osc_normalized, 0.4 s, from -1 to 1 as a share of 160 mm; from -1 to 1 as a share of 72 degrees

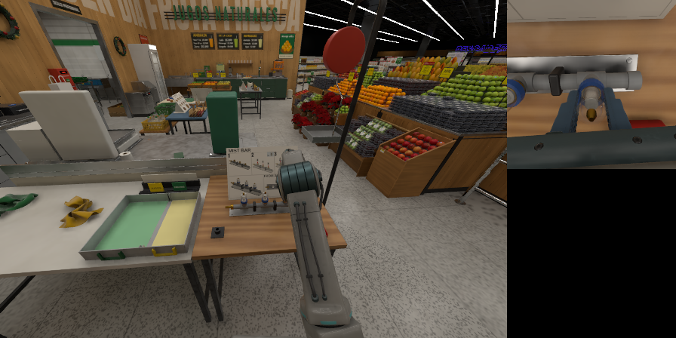R 701 0 97, 0 0 -100, 17 -99 0, 30. Camera 13 153 690, 85 2 -53, 3 -100 0

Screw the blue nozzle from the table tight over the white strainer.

[-0.005, 0.001, -0.001, -0.002, 0.002, -0.056, 1.00]
